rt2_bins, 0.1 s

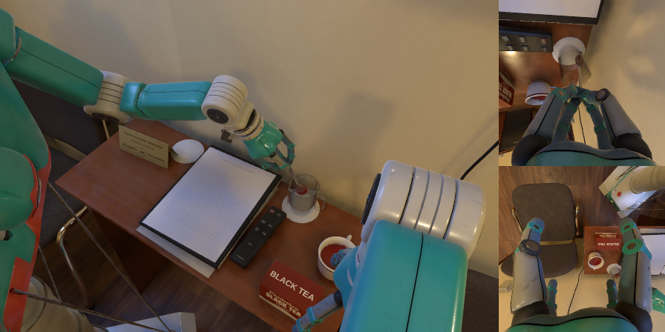R 518 -197 1066, 0 0 -100, 0 100 0, 126, tips 0 -73 123, 72 0 123, 0 72 123, -72 0 123. L 545 191 900, 55 -9 -83, -8 98 -16, 0, tips 0 2 121, 5 0 122, 0 -7 122, -7 0 122. Camera 369 -325 1517, 12 64 -76, 98 -21 -2

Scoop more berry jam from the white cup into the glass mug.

0 128 128 128 128 128 128 0 128 128 128 128 128 128 128 128 128 128 128 128 128 129 131 128 128 128 255 128 128 127 128 128 128 128 128 127 128 128 128
